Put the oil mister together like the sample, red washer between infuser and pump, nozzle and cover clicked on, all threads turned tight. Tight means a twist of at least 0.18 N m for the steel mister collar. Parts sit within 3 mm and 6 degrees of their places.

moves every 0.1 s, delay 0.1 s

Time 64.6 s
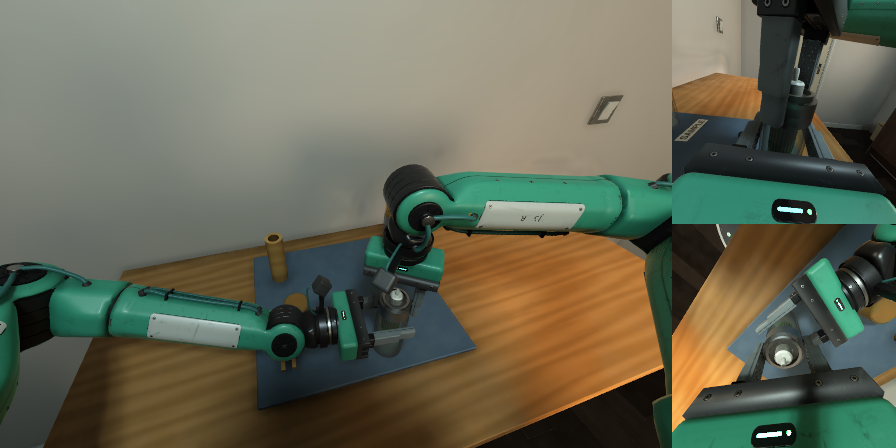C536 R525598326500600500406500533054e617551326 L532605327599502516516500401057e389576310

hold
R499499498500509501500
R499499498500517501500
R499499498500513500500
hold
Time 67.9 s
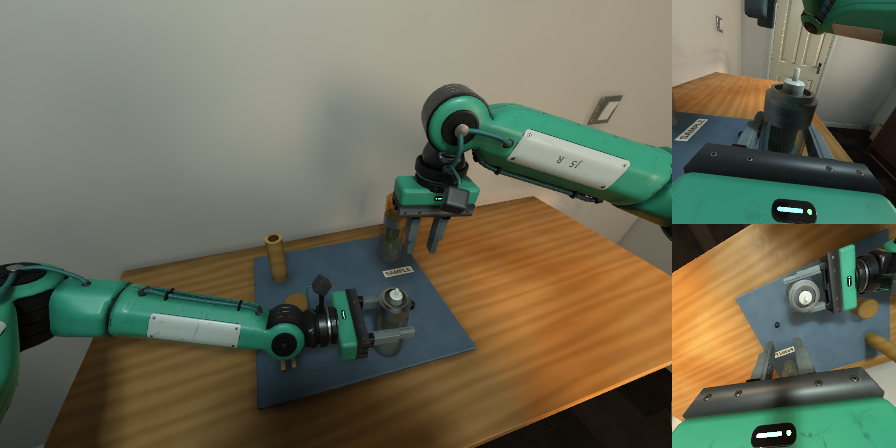C536 R537578341499600500401499489028e624548320 L532605328599502516516500401057e389576311

R507530510501461500500e506515496
R505532506501462501500
R504533504500462500500
R502535503500461500500
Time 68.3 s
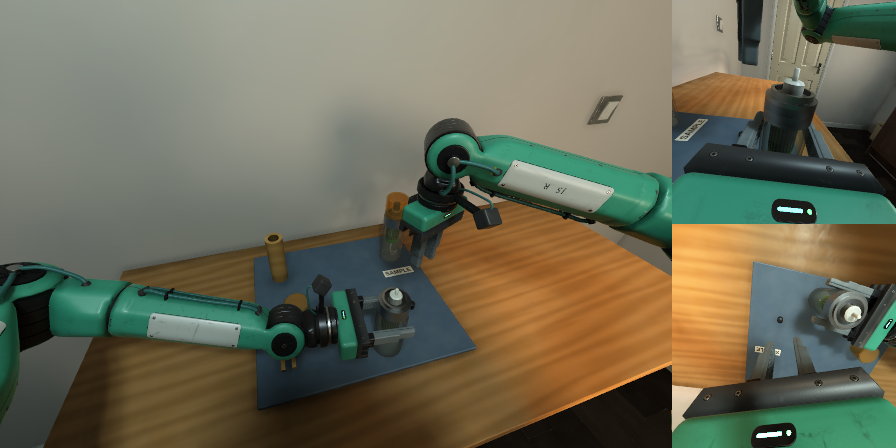C536 R541591346499600500423499436028e627555318 L532605328599502516516500401057e389576310

R501536502501462500500
R501539501501463500500
R501540500500465500500
R500533499500473500500
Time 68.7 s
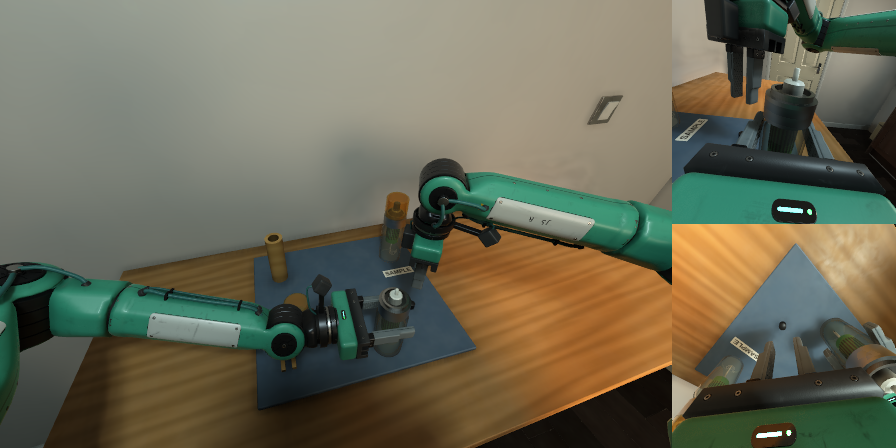C536 R542607348500600500470500405028e629563317 L532605328599502516516500401057e389576310

R499523499500482500500
R499511498500491501500
R499503499500497500500
R499499499
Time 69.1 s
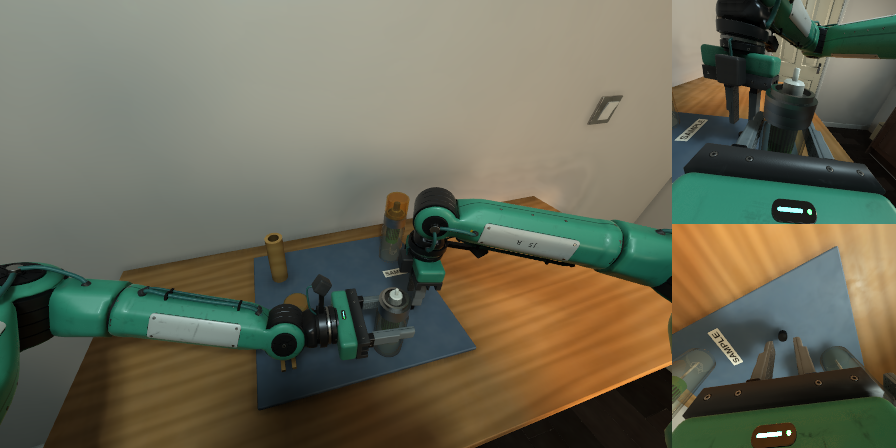C536 R542618348499600500499500400028e629568316 L532605328599502516516500401057e389576310

hold
hold
hold
R499507499e499500501
R498516500
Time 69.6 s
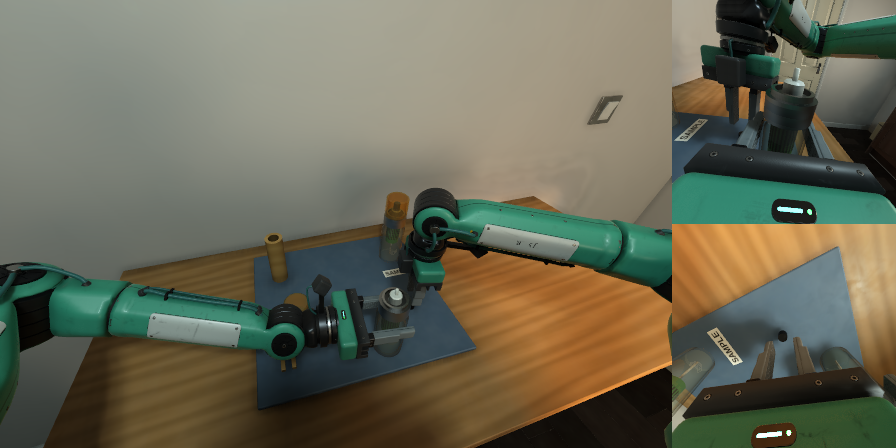C536 R542618348500600500499500400028e629568316 L532605328599502516516500401057e389576311

R498519500
R499517499
R500510498
hold
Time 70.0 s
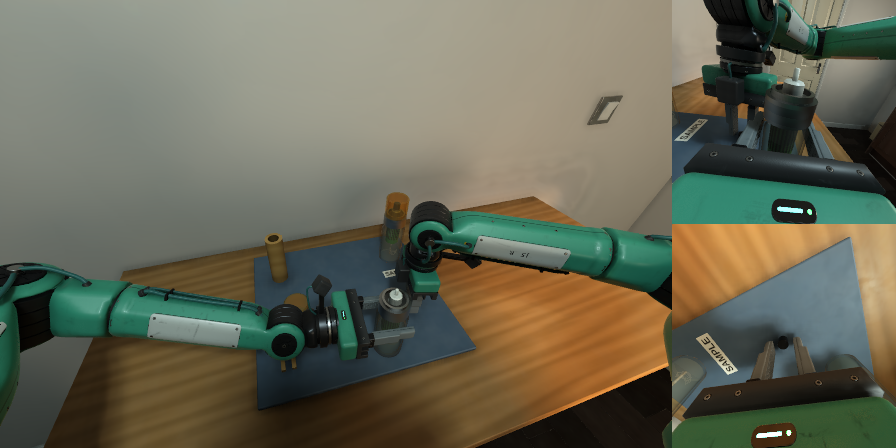C536 R541625348500600500499500400028e629570316 L532606328599502516516500401057e389577310

R499499499
hold
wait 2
R499499499501500500472
hold
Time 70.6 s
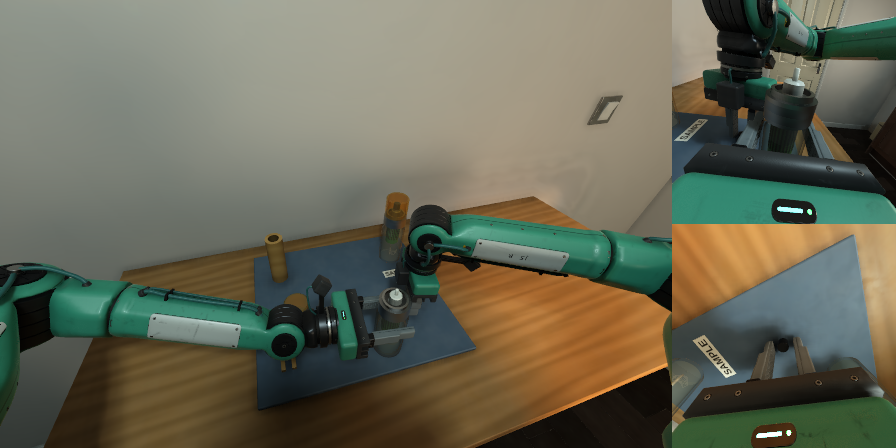C536 R541627349500600500499500400028e629570316 L532606328599502516516500401057e389577310

R500499498500500500500
hold
R499493499500498500500
R499482499500493500500
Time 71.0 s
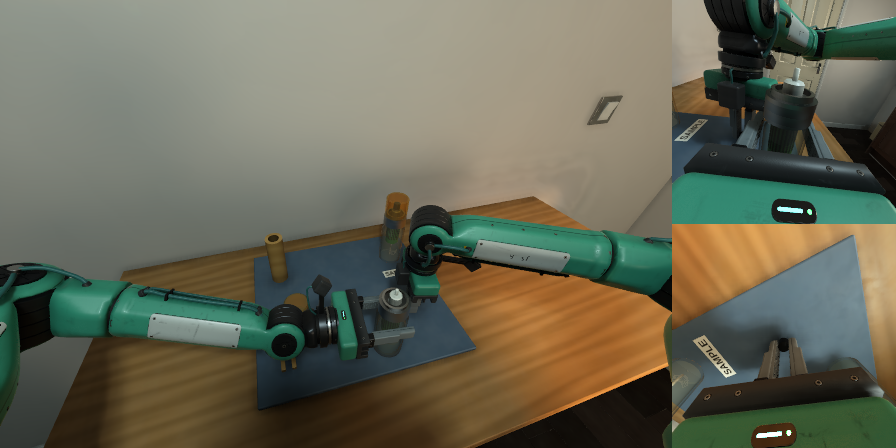C536 R541627348500600500499500400014e629570316 L532606328599502516516500401057e389577310

R498468497500484500500
R495457494500473500500
R493453491500465500500
R491455488500462500500
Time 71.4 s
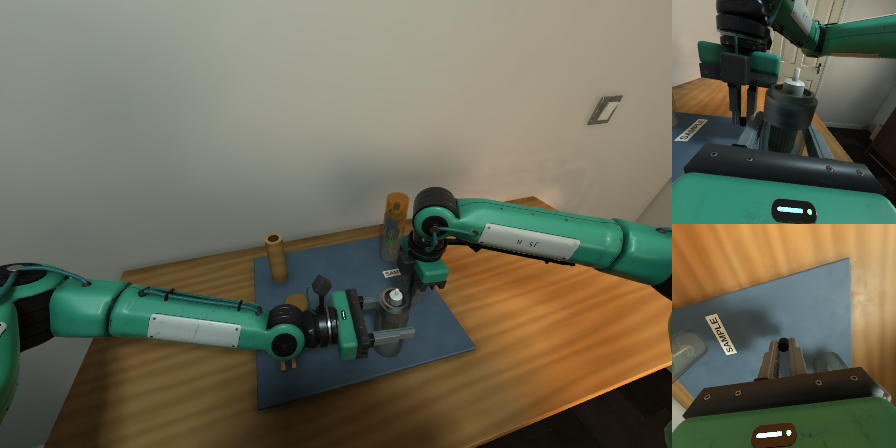C536 R541615347499600500523500403014e629566317 L532606328599502516516500401057e389577310

R490458486500461500500e492482508
R489461484500461500500e490482508
R487463482500461500500e487485510
R486465481500461500500e487486510
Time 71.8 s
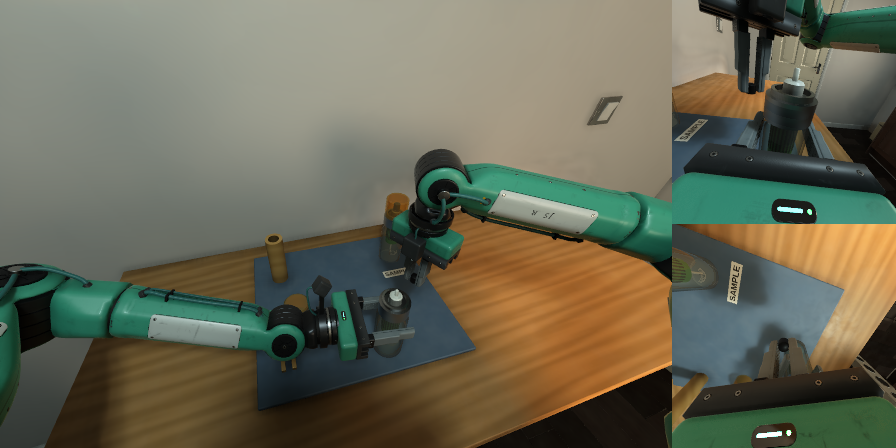C536 R537597342499600501573501432014e626558320 L532606328599502516516500401057e389577310

R484465479500462499500e486481511
R482466476499463499500e483475511
R481474475499467500500e483479510
R483489476500473500500e485490509
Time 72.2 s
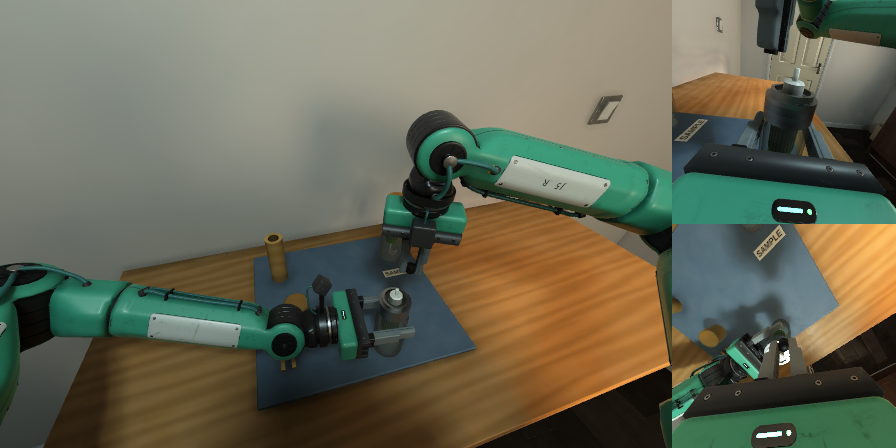C536 R530582333500600500599500484014e620549324 L532605328599502516516500401057e389577310

R487503482500481500500
R493514490500488500500
R498514496500494500500
R500507498
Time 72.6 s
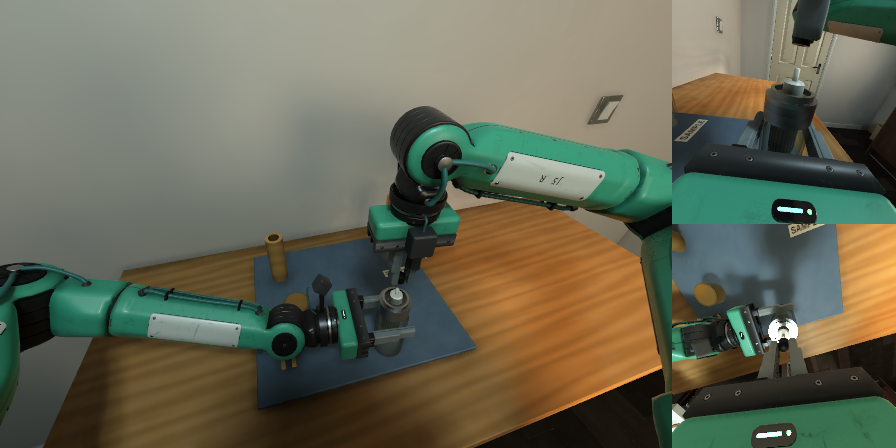C536 R525581326500600500599500515014e615547327 L532605328599502516516500401057e390577311

hold
R499500499500500500500
hold
hold
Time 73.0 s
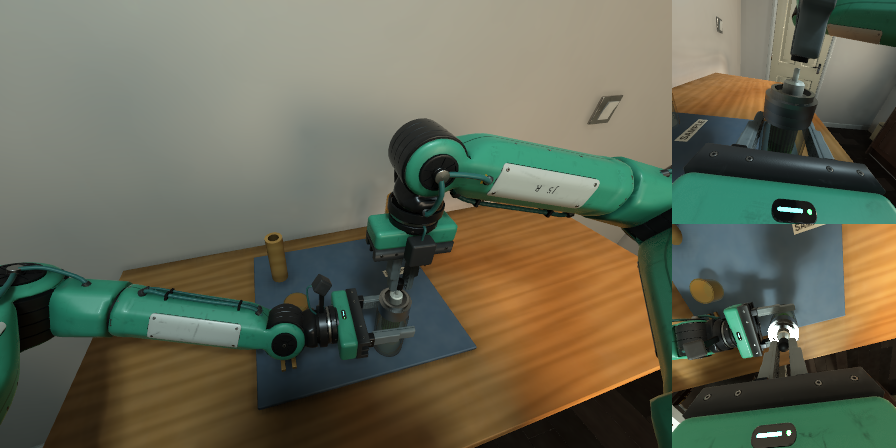C536 R525584326500600500599500517014e615549327 L532605328599502516516500401057e389577311

R499501499
R499503499
R499504498
R500504498
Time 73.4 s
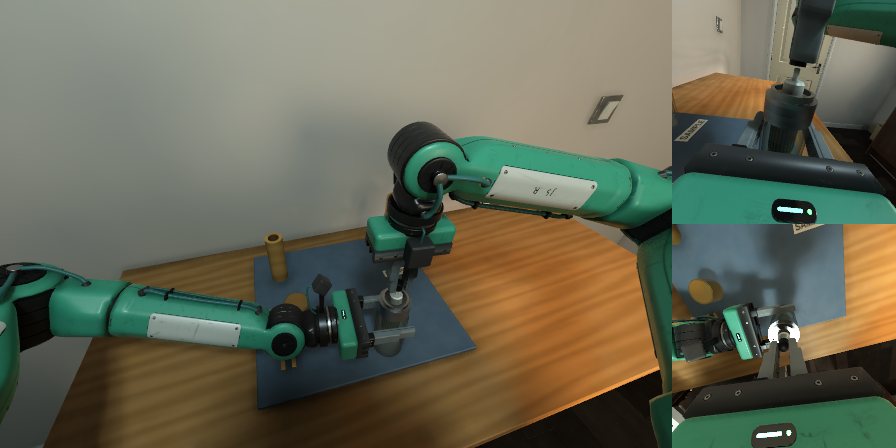C536 R525585326500600500599500516014e615549327 L532605328599502516516500401057e389576310

R500505499
R499507499
R499509499
R499511499
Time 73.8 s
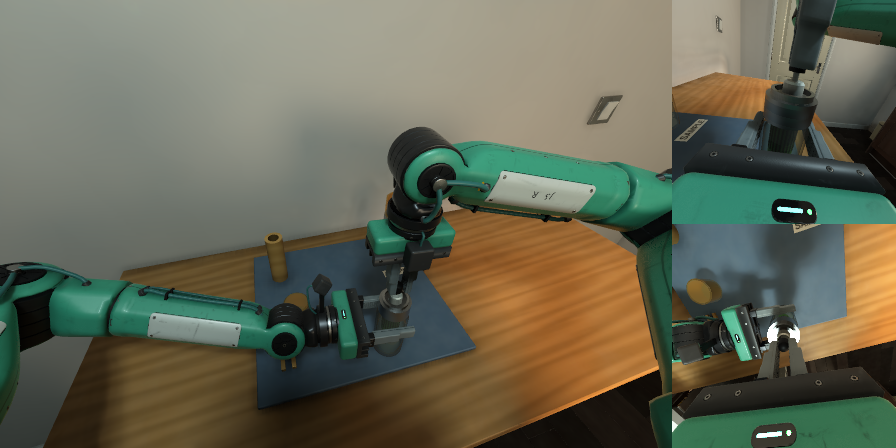C536 R525586326500600501599500516014e615550328 L532605328599502516516500401057e389576311

R499513499
R499514499
R499512499
R499512498
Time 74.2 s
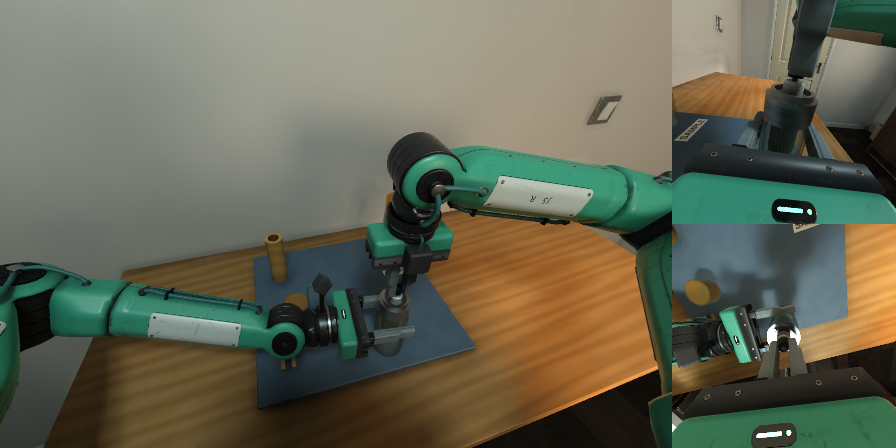C536 R525587326500600501599500516015e615551328 L532605328599503516516500401057e389576311

hold
hold
R499507499
R499503499
R499500499
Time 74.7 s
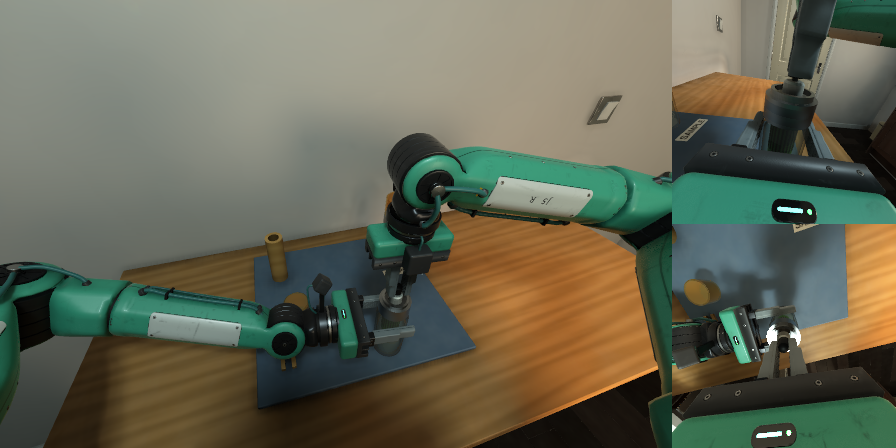C536 R525588326500600501599500516014e616551328 L532605328599503516516500401057e389576311

R499497498
R499496498
hold
hold
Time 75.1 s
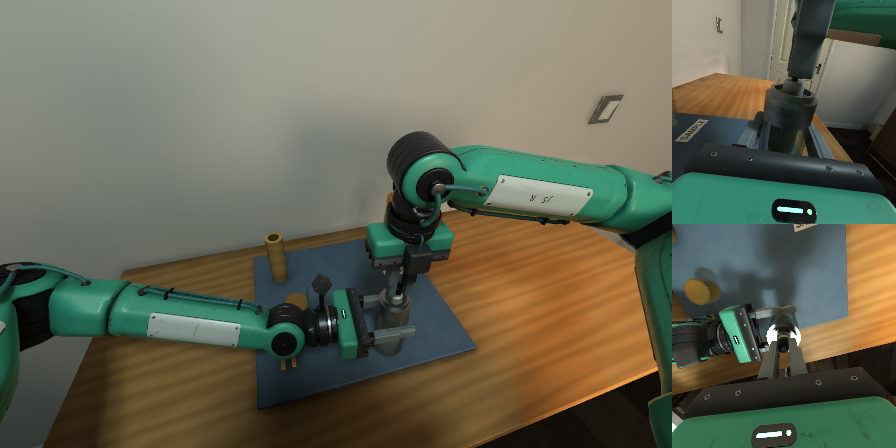C536 R525587326500600500599500516014e615551327 L532605328599502516516500401057e389576310

hold
R499499499
hold
hold
hold
R499499499
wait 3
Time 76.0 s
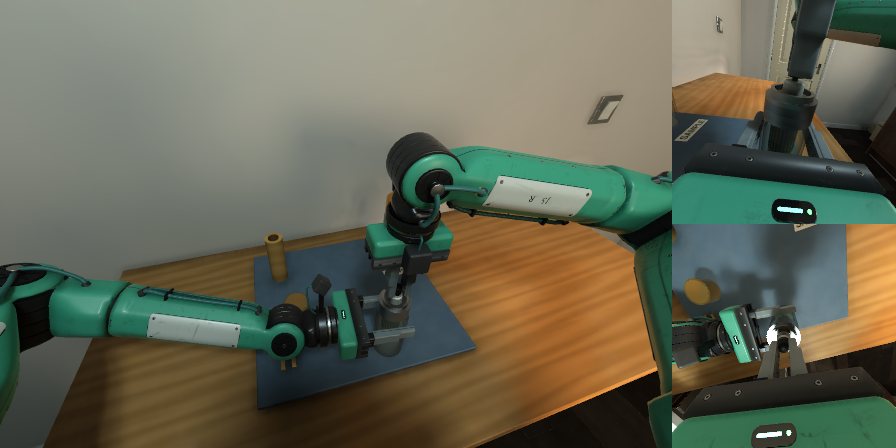C536 R525587326500600500599500516014e615551327 L532605328599502516516500401057e389577310

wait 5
R499499499500500500511
hold
hold
hold
R500494499
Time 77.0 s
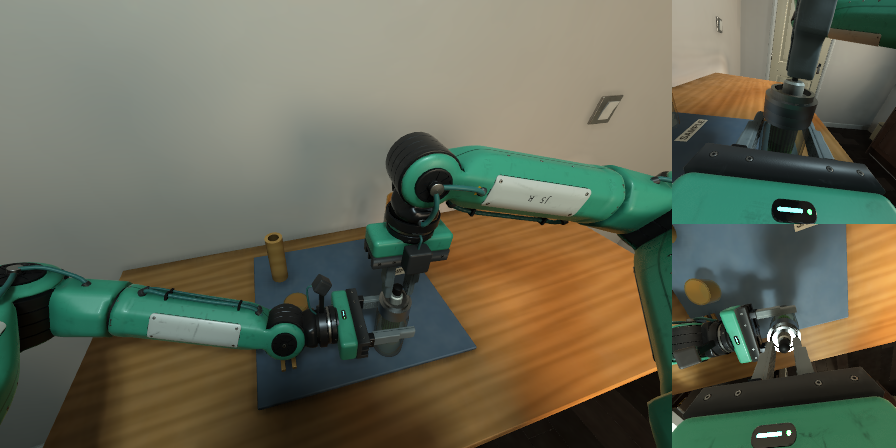C536 R524587326500600500599500516025e615551327 L532605328599502516516500401057e389576310

R500482500
R497476506500500500540e496486501
R492478518499500500540e491479502
R484487529498500500520e484484507
